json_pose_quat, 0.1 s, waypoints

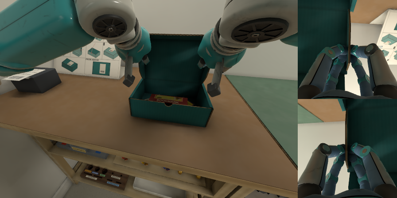R 512 -75 167, 85 -8 -52, 44 65 62, 2, tips 0 -8 121, 6 0 123, 0 7 121, -7 0 124. L 514 123 167, 85 4 -52, -42 66 -63, 3, tips 0 10 121, 5 0 122, 0 -6 122, -8 0 122. Base. Head 13 34. Camera 163 19 258, 81 18 -57, 22 -98 0
{"right": {"position": [0.512, -0.075, 0.167], "rotation": [0.460, 0.384, 0.782, 0.174], "gripper": 0.002, "thumb": [0.000, -0.008, 0.121], "index": [0.006, 0.000, 0.123], "middle": [0.000, 0.007, 0.121], "ring": [-0.007, 0.000, 0.124]}, "left": {"position": [0.514, 0.123, 0.167], "rotation": [0.452, -0.372, 0.790, -0.184], "gripper": 0.003, "thumb": [0.000, 0.010, 0.121], "index": [0.005, 0.000, 0.122], "middle": [0.000, -0.006, 0.122], "ring": [-0.008, 0.000, 0.122]}, "base": [0.000, 0.000, 0.000], "head": [0.220, 0.599]}

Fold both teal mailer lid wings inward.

{"right": {"position": [0.470, -0.079, 0.121], "rotation": [0.648, 0.279, 0.657, 0.264], "gripper": 0.000, "thumb": [0.000, 0.012, 0.107], "index": [-0.027, 0.000, 0.091], "middle": [-0.001, -0.021, 0.097], "ring": [0.029, 0.000, 0.091]}, "left": {"position": [0.468, 0.126, 0.124], "rotation": [0.646, -0.285, 0.655, -0.268], "gripper": 0.000, "thumb": [0.000, -0.009, 0.108], "index": [-0.026, -0.001, 0.094], "middle": [0.000, 0.027, 0.091], "ring": [0.024, 0.000, 0.094]}, "head": [0.224, 0.595]}
